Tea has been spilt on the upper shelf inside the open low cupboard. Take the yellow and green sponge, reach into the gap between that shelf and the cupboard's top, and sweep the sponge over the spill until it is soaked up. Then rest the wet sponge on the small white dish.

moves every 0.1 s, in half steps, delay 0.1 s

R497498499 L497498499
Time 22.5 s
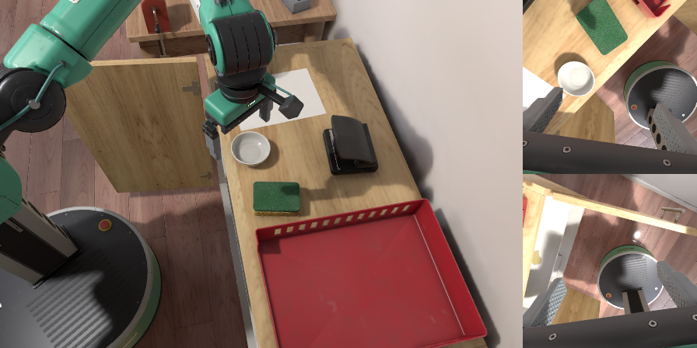C561 R462635241500600500429499429110e377595203 L497646349500600500429500429110e461601434

R496494500 L496494500
R496486500e504490502 L497486502e503490498
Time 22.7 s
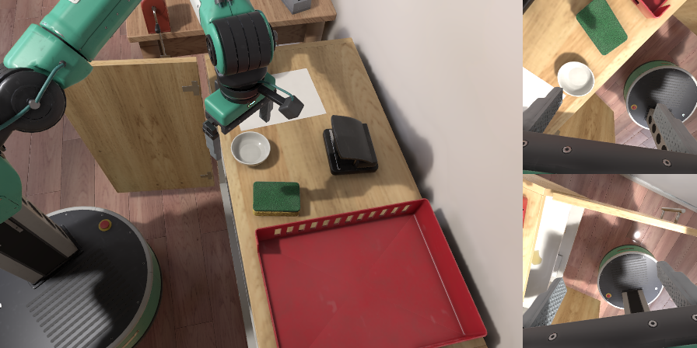C561 R462635241499600500429499429110e377595203 L497646349500600500429500429110e461601434

R496474500e503476501 L497472502e502476499
R496462500e503464501 L497460499e503462498
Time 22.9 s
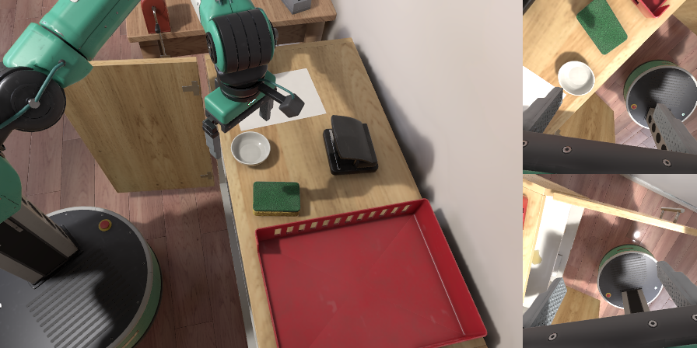C561 R462633241499600500429499429110e377594204 L497644349500600500429500429110e461600434

R496454500e504458502 L496452500e505458497
R497442499e503452505 L497444499e503454498
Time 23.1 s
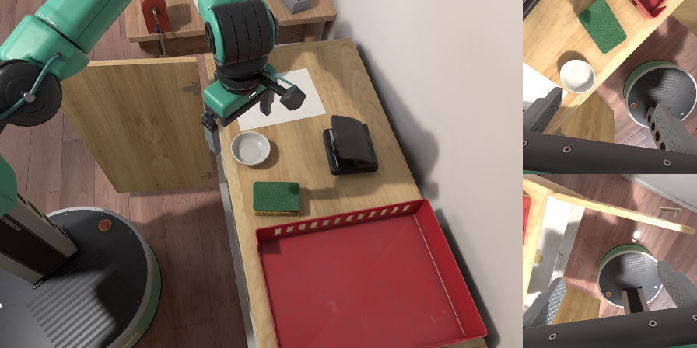C561 R461629241499600499429499429110e377590203 L497639349500600500429500429110e461597434

R497444499e503454505 L497444499e503456498
R497450499e505458504 L497450499e503456498
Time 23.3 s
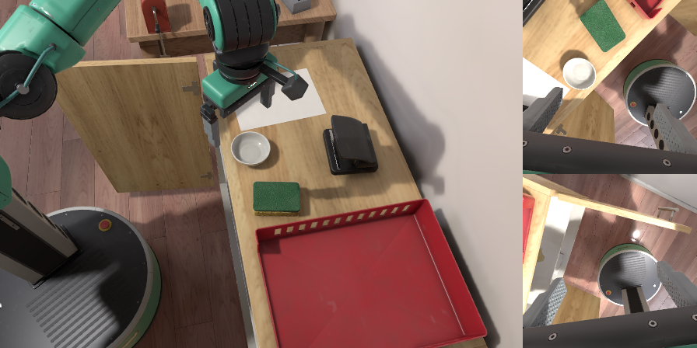C561 R462623241499600500429499429110e377585204 L497634349500600500429500429110e461592434

R497458499e504460502 L496458500e503460498
R497458499e504460502 L496458500e503460498
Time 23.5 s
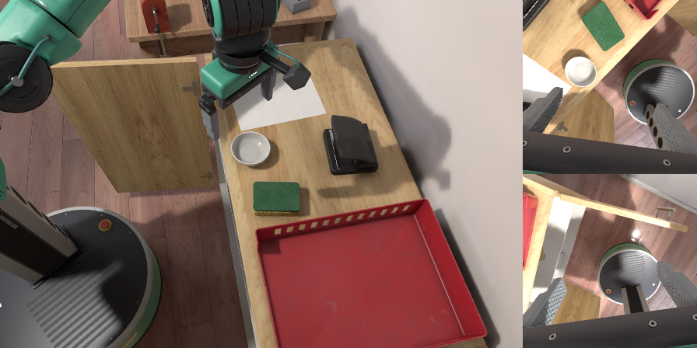C561 R462618240499600499429499429110e377580204 L497629349500600500429500429110e461587434

R496460500e503462501 L496458500e503462498
R497458502e504462502 L498456501e503460498
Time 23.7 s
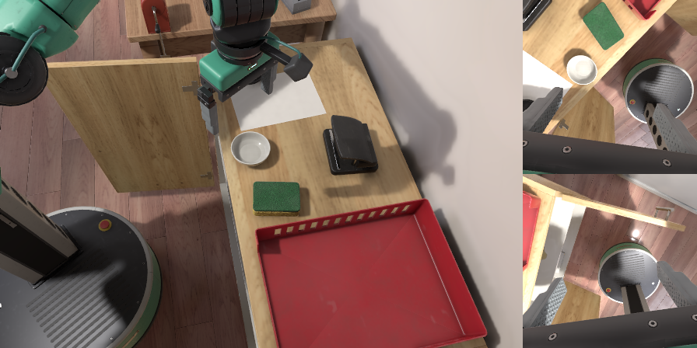C561 R462614240499600500429499429110e377576204 L497625349500600500429500429110e461583434

R496460500e504462502 L498460501e503462498
R497458499e504462502 L496458500e503462498
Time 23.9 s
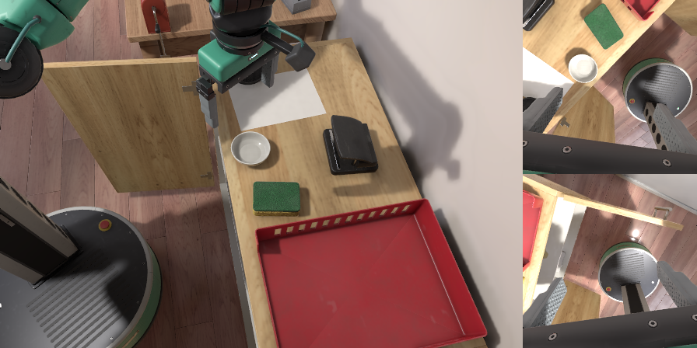C561 R462609241499600500429499429110e377571204 L497620349500600500429500429110e461578434

R497456499e504462502 L496456500e503460498
R496456500e504462502 L496456500e503460498
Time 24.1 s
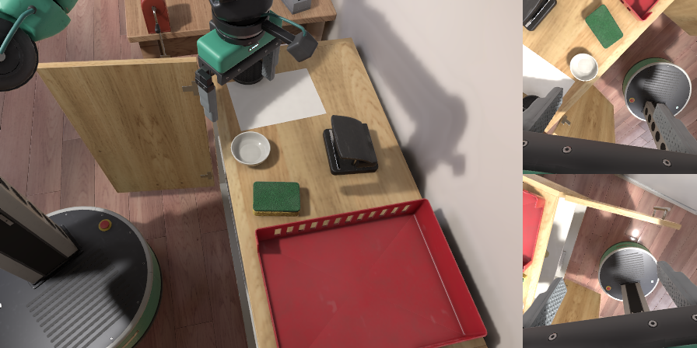C561 R462605240499600500429499429110e377567204 L497616349500600500429500429110e461574434

R496460500e503462501 L497460499e503462498
R496460500e504462502 L497460499e505462497
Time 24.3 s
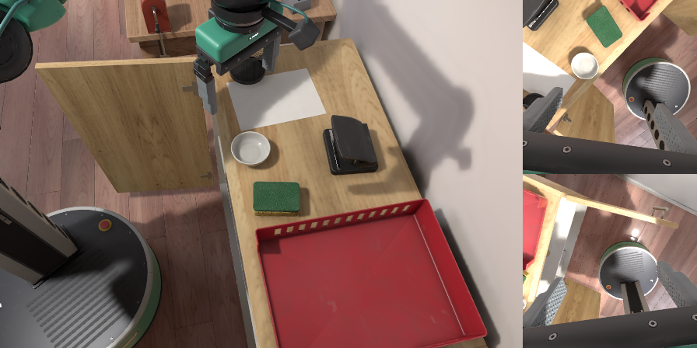C561 R462601241499600499429499429110e377563204 L497612349500600500429500429110e461570434

R497458499e504462502 L497458499e503462498
R496460500e504464502 L496460500e503464498
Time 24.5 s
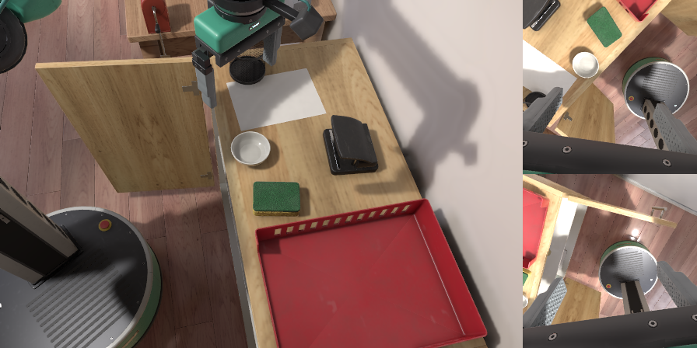C561 R462597241499600500429499429110e377559204 L497608349500600500429500429110e461566434

R496466500e504466500 L496466500e504466500
R496476500e503472498 L496474500e504468500
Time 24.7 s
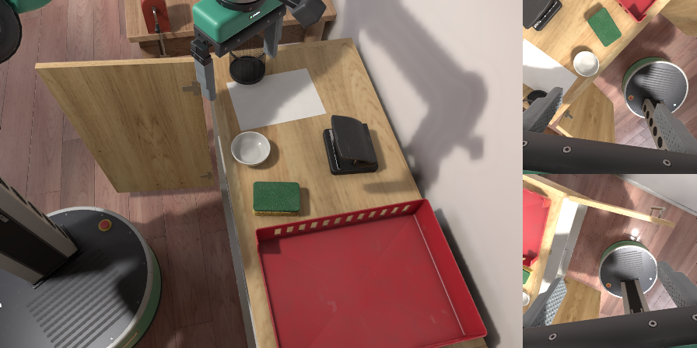C561 R462593241499600500429499429110e377555204 L497604349500600500429500429110e461562434

R497488499
hold
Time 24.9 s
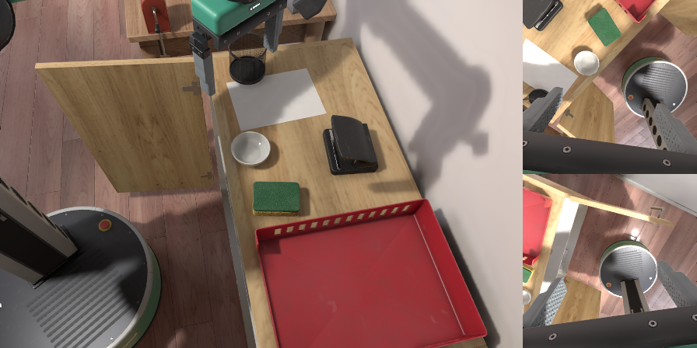C561 R462591241499600499429499429110e377551203 L497602349500600500429500429110e461558434

hold
hold
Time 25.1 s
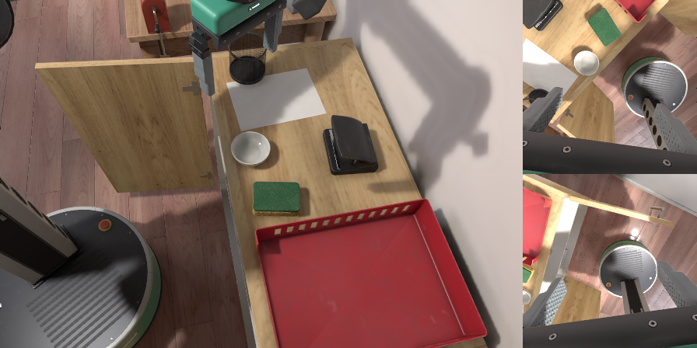C561 R462591240499600500429499429110e377551203 L497602349500600500429500429110e461557434

L497496502
hold
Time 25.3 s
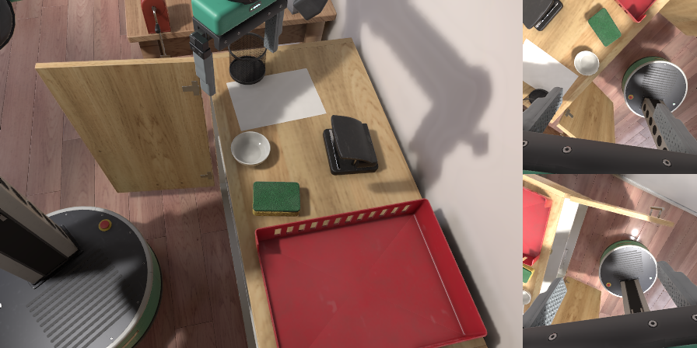C561 R462591240499600500429499429110e377551203 L497602349500600500429500429110e461557434

L497498499
L501506497501500497500
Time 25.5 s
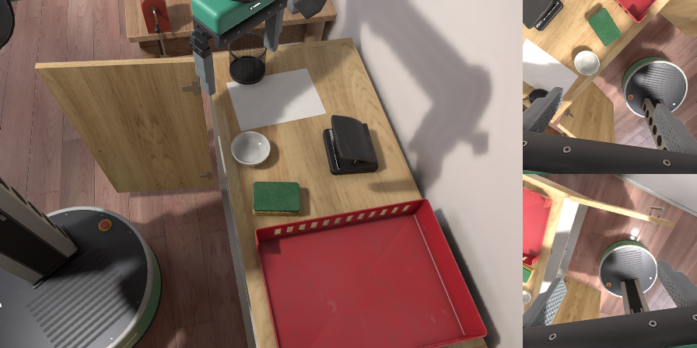C561 R462591241499600500429499429110e377551203 L497602349500600500429500429110e461557434

L505516492502502496500e521518492
L508526490502502496500e529530489
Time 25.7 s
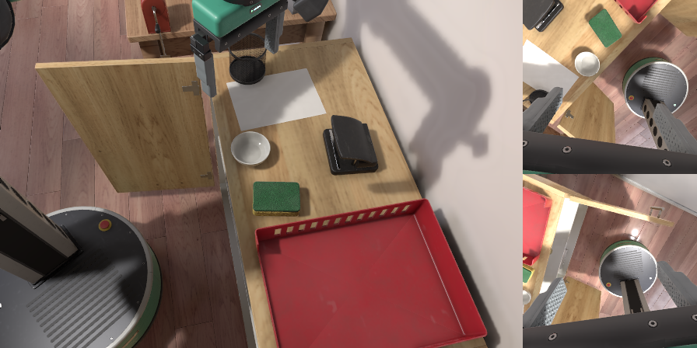C561 R462591241499600500429499429110e377551203 L498603349501600500429501429110e461558434

L514536484503502493500e535540488
L516546481501502490500e537548484
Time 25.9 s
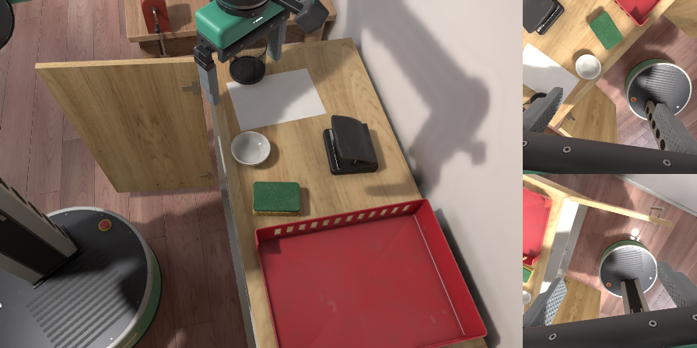C561 R462591240499600500429499429110e377551203 L499606348502600501429503430110e464560433

L517554475501502490500e542560484
L518562472502502487500e546574479
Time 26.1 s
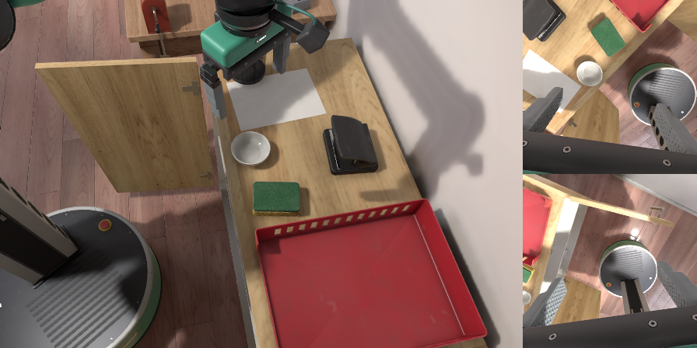C561 R462591240499600500429499429110e377551203 L502612345506600502428506430110e467565432

L519570470500502486500e542584481
L518574465497500483500e537590479
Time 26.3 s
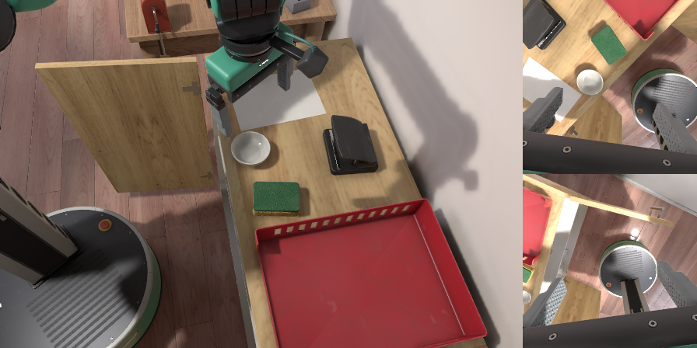C561 R462591241499600499429499429110e377551203 L504619342511599503428509431110e472572430

L516576462494498483500e530604479
L512578462492496484500e526612477
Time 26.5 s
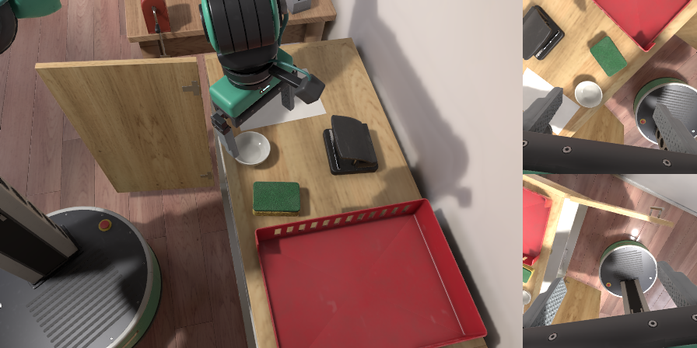C561 R462591240499600500429499429110e377551203 L507627338516599501429513431110e476581428

L507580462489492483500e514626477
L506578464487490482500e502630480
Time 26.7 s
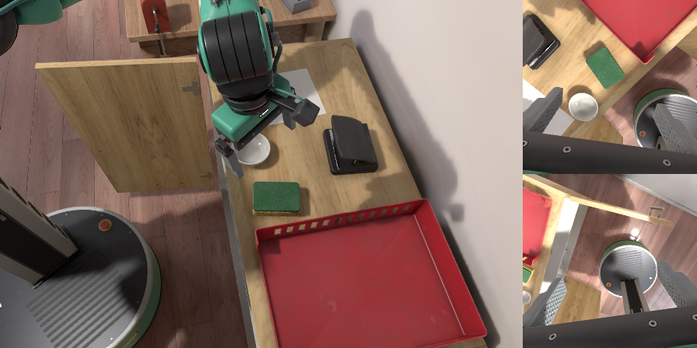C561 R462591241499600500429499429110e377551203 L508637333524597498432515429110e479598424

L502578468484486482500e487630482
L496574472482482483500e475630483
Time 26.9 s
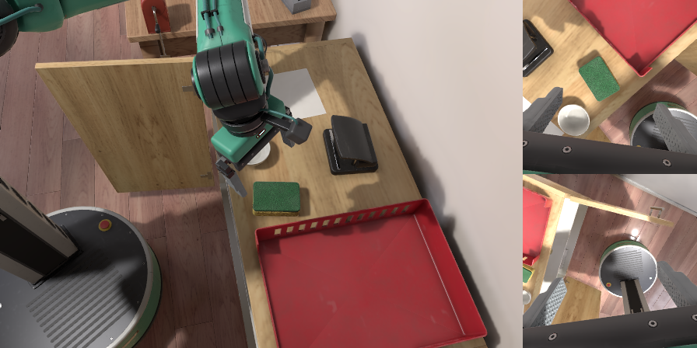C561 R462591240499600500429499429110e377551203 L509644330528596495435515426110e479605424

L492568479482478483500e463626486
L490564487482476483500e449622487
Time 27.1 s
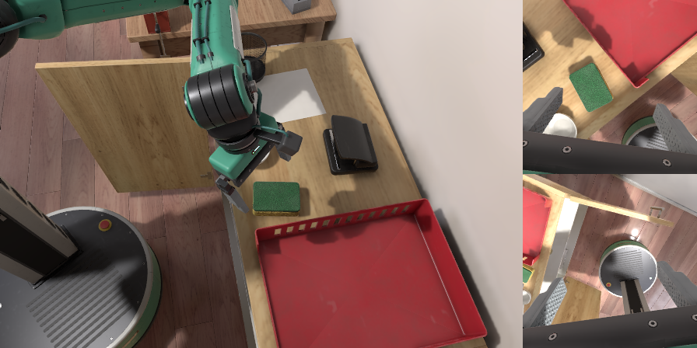C561 R462591240499600500429499429110e377551203 L509652327534594491441514421110e476618422

L490558495482474483500e439616489
L489552505483470484500e431606491
